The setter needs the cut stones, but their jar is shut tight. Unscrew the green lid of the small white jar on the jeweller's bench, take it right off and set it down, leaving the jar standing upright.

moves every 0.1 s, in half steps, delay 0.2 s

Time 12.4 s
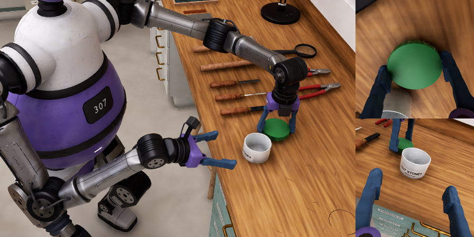C544 R533709440588532534536500407100e415732412 L577724472500600500600500500081e536683539

R496496498
hold
hold
L500502500500500500520
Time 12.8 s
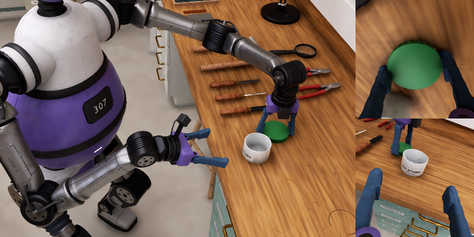C544 R530707439588532534536500407100e414732411 L577725472500600500600500500081e536683539

hold
hold
hold
hold
hold
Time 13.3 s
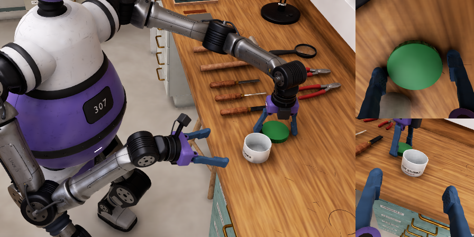C544 R530707439588532534536500407100e415732411 L577725472500600500600500500100e536684539

L500498500
L500486500
L500468500499502498500
L498438501495512486500
L492414506489524473500
L475410517486530469500
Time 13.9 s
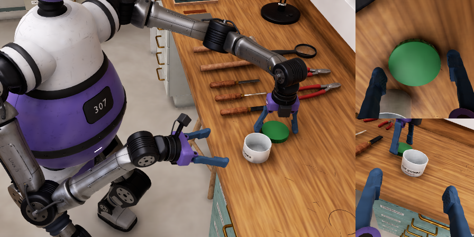C544 R530707439588532534536500407100e415732411 L577720472502600499600498498100e537681541

L460418527486532469500
L454432531487530470500
L453444530489526473500
L462462523492518481500
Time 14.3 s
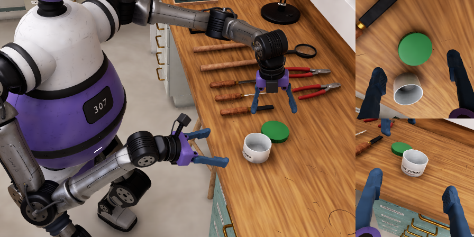C544 R530707439588532534536500407100e414732411 L570700477527595484592470475100e538678558

L478478515496512491500
L490492507499506496500
hold
L500500500
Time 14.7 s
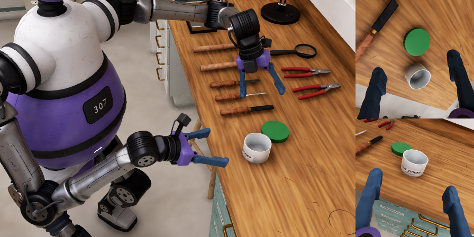C544 R530707439588532534536500407100e415732411 L564694481535591478586460468100e537677565

hold
hold
hold
hold
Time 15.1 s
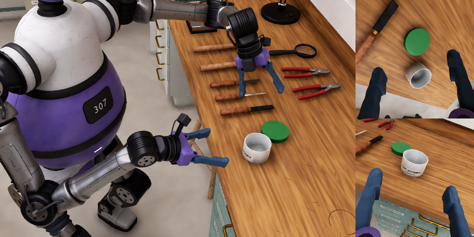C544 R530707439588532534536500407100e415732411 L564694481535591478586460468100e537677565

hold
hold
hold
hold
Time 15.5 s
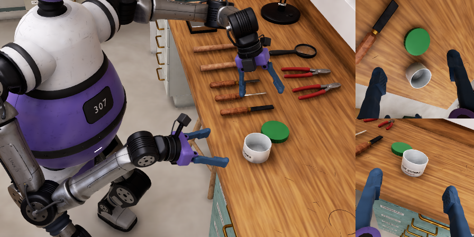C544 R530707439588532534536500407100e415732411 L564694481534591478586460468100e537677565

hold
hold
hold
hold
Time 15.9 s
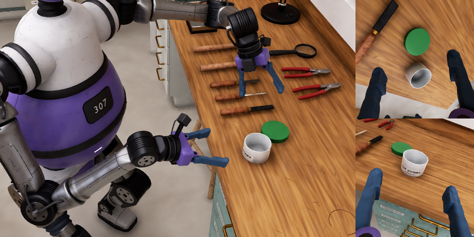C544 R530707439588532534536500407100e415732411 L564694481534591478586460468100e537677565

done
